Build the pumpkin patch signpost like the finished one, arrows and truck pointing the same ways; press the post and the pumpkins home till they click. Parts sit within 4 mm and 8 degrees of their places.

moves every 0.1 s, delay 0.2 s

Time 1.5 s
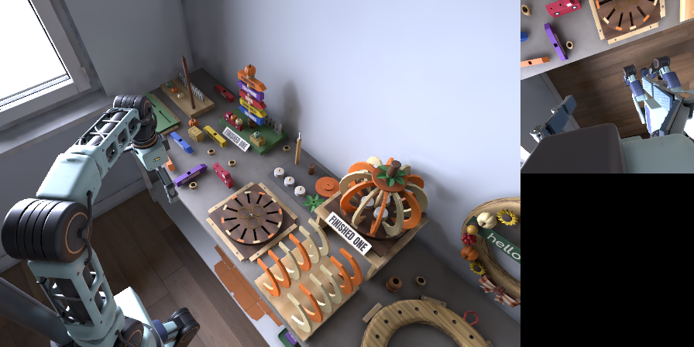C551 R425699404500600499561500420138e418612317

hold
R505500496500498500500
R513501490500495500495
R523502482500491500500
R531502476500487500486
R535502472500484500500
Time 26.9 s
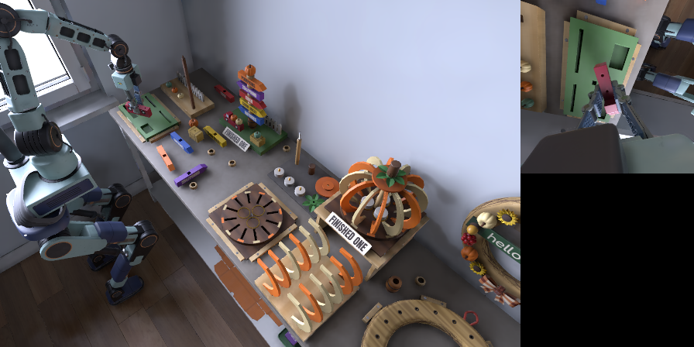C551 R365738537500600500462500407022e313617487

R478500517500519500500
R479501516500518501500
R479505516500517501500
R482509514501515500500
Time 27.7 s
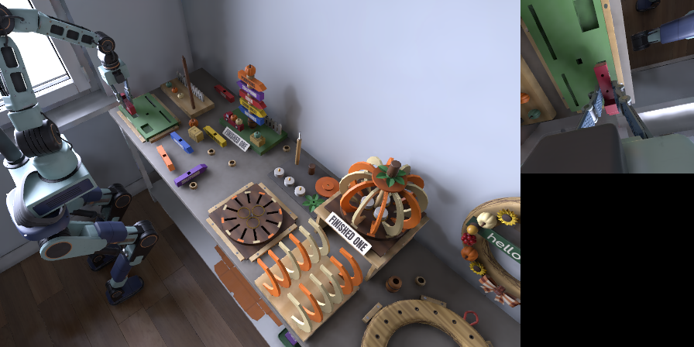C551 R349742549500600500424500435022e303620493

hold
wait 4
R501500500
R503501500499501499500
R503503501498501499500
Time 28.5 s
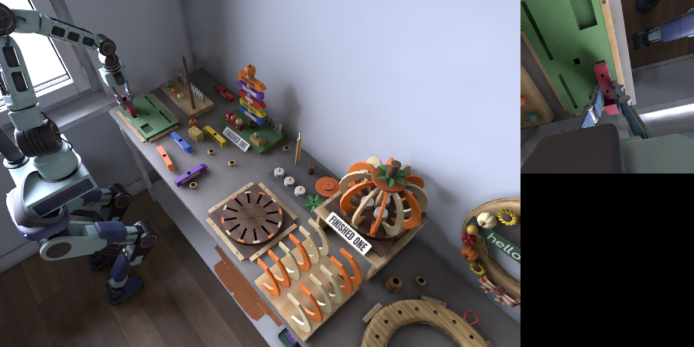C551 R348744549500600500424500435022e303621495

R502504501
R501505500
R500506499
R499506500
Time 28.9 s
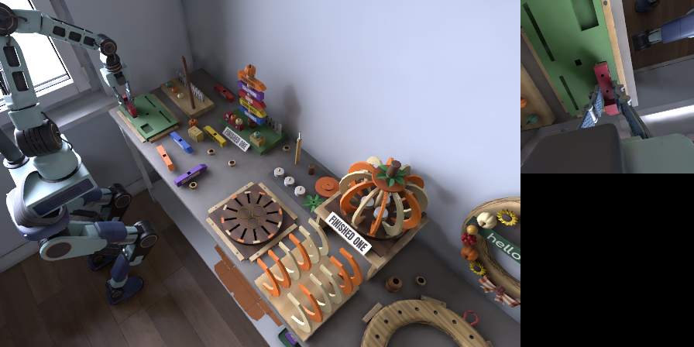C551 R349745549501600498423499436022e302622498

R500505500
R500505500
R500506500
R500506500
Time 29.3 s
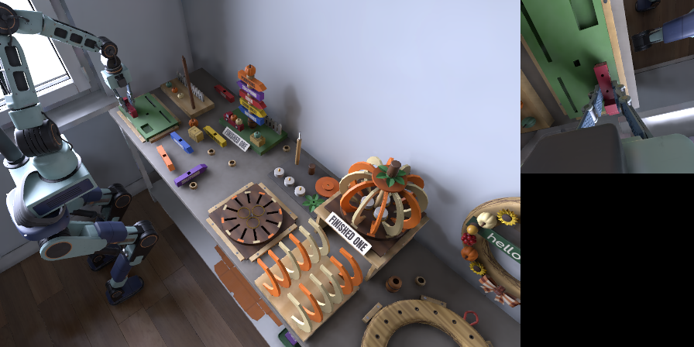C551 R349748549501600498423500436022e302623499

R500505500
R500504500
R500500500
hold
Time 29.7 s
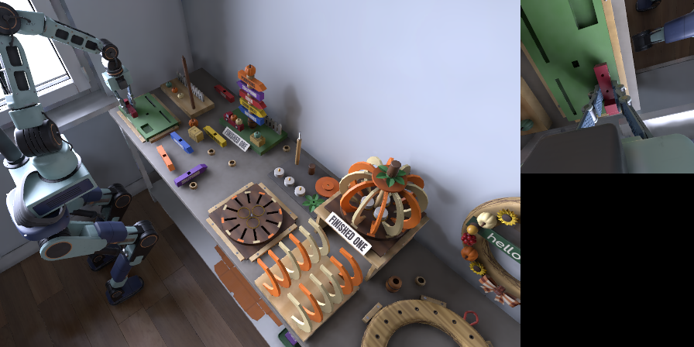C551 R349750549501600498423500436022e303624500

hold
hold
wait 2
R500500500500500500515
hold
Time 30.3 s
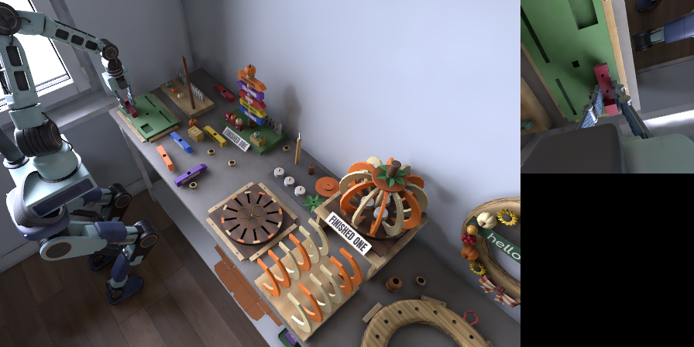C551 R350750549501600498423500436022e303624500

hold
hold
hold
hold
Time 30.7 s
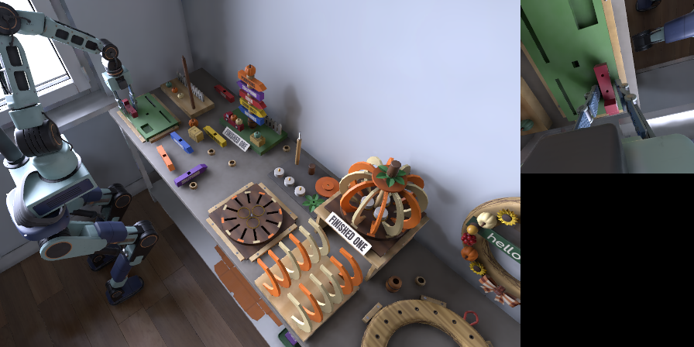C551 R350750549501600498423500436037e303624500

R500490500
R500479500
R500467500
R503462498
R517470491500499500500
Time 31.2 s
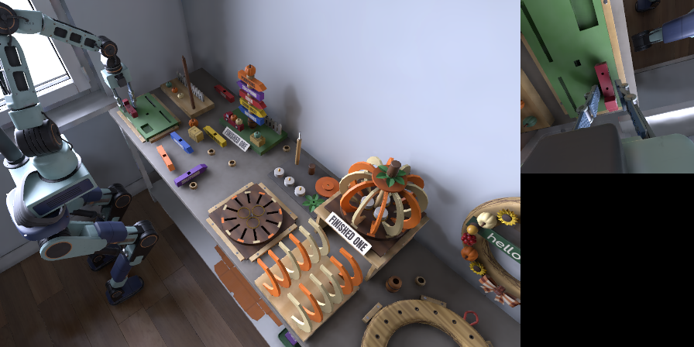C551 R350745549501600498423500436037e303622497

R532484485500498500503
R541496481
R544503479500498500500
R545506478500498500500
